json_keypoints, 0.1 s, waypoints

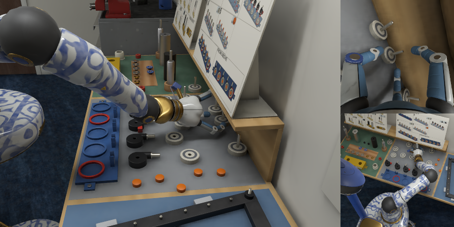R 733 39 45, 87 38 -31, 49 -72 49, 69, tips 0 -42 146, 37 22 147, -36 21 146. Base. Camera 490 -719 479, 12 86 -49, 99 -13 1
{"arm": {"points": [629.0, -6.6, 82.0, 711.7, 71.5, 23.5, 755.2, 7.3, 66.5], "thumb": [0.0, -42.2, 146.4], "index": [36.8, 21.6, 147.0], "middle": [-36.5, 20.9, 146.2]}, "base": [0.0, 0.0, 0.000]}

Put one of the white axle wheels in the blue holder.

{"arm": {"points": [648.1, 5.5, 70.6, 730.9, 83.4, 11.9, 774.3, 18.5, 54.3], "thumb": [0.0, -43.0, 146.4], "index": [36.6, 21.6, 146.9], "middle": [-37.4, 21.1, 147.1]}}
